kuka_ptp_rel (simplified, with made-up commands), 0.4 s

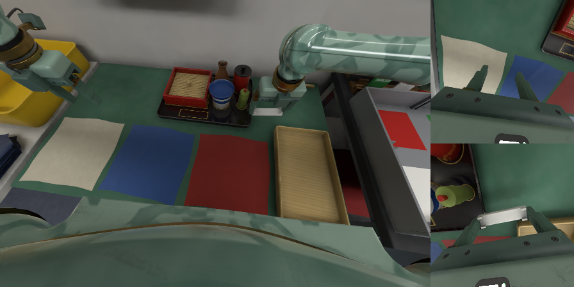R joints 103 36 -98 109 112 -97 98, 500 -138 57, 9 1 -100, 8 -100 0, 99. L joints 112 84 -89 125 132 -115 80, 411 380 149, 8 -1 -100, 1 -100 1, 60. Torso joints 227. Base. Head 6 64. Camera 176 6 439, 43 4 -90, 10 -100 0

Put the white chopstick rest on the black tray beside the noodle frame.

R: PTP_REL {A1 1.02, A2 -10.60, A3 -0.80, A4 -3.14, A5 0.92, A6 0.37, A7 7.52}
R: GRIP(94.4)
L: PTP_REL {A1 0.03, A2 0.02, A3 0.02, A4 0.08, A5 0.04, A6 -0.04, A7 0.07}
